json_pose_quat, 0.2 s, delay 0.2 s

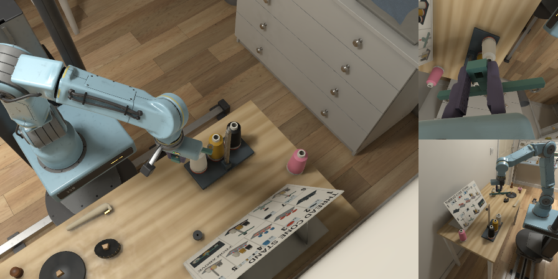R 434 229 304, 1 -1 -100, -83 -55 0, 22. Base. Camera 846 40 1228, -37 28 -88, 61 79 -1
{"arm": {"position": [0.434, 0.229, 0.304], "rotation": [0.001, 0.881, -0.473, 0.004], "gripper": 0.022}, "base": [0.000, 0.000, 0.000]}

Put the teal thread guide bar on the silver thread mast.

{"arm": {"position": [0.437, 0.279, 0.312], "rotation": [0.002, 0.940, -0.341, 0.004], "gripper": 0.000}}
